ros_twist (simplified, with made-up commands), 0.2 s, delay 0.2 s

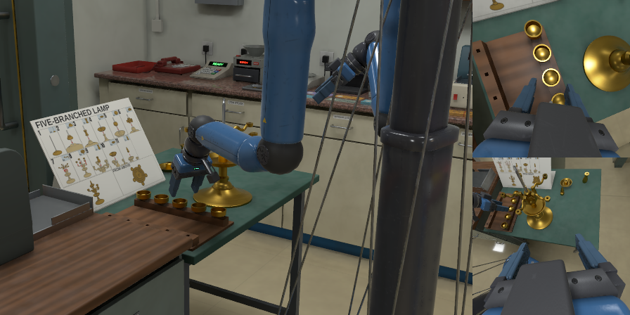R 384 -301 323, 58 40 -71, 56 -83 0, 94. L 505 128 93, 49 -12 -87, -24 -97 0, 58. Base. Camera -761 1186 673, 68 -68 -28, -70 -71 2

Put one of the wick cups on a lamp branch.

right_twist: {linear: {x: 0.000, y: 0.000, z: 0.000}, angular: {x: 0.00, y: 0.00, z: 0.00}}
right_gripper: {position: 0.094}
left_twist: {linear: {x: 0.045, y: -0.010, z: -0.076}, angular: {x: -0.01, y: 0.01, z: 0.01}}
left_gripper: {position: 0.058}
cmd_vel: {linear: {x: 0.000, y: 0.000}, angular: {z: 0.00}}
